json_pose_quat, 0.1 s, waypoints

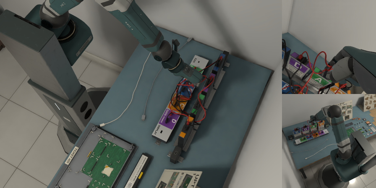R 147 -588 248, 10 -6 -99, 0 -100 6, 0, tips 16 37 124, 16 55 125, 6 45 63. Base. Camera -459 -804 1431, 35 29 -89, 52 -85 -7
{"arm": {"position": [0.147, -0.588, 0.248], "rotation": [0.030, 0.998, -0.001, 0.048], "gripper": 0.000, "thumb": [0.016, 0.037, 0.124], "index": [0.016, 0.055, 0.125], "middle": [0.006, 0.045, 0.063]}, "base": [0.000, 0.000, 0.000]}

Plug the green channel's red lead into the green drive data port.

{"arm": {"position": [0.140, -0.614, 0.219], "rotation": [0.034, 0.999, 0.000, 0.041], "thumb": [0.017, 0.047, 0.121], "index": [0.018, 0.044, 0.121]}, "base": [0.001, 0.000, -0.001]}
